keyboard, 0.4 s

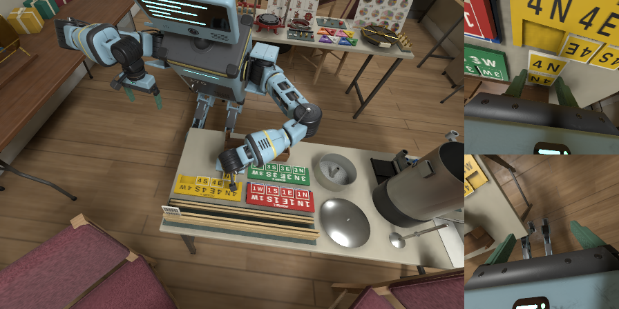R -304 590 637, 0 100 0, -95 0 30, 110. L 43 789 456, 4 92 38, -99 0 11, 56. Base. Camera 833, 5 83 56, 100 -6 0

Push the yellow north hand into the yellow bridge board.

L> d13 f14 s3 i15 l2 x8
